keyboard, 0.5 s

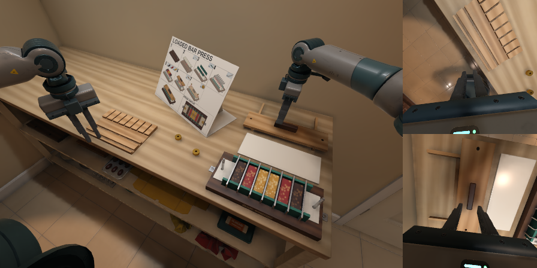R 324 483 568, 0 100 0, -45 0 -89, 46. L -359 438 418, 0 100 0, 80 0 60, 20. Base. Camera 563, 0 72 70, 100 0 0

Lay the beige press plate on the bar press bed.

R> d1 f16 w1
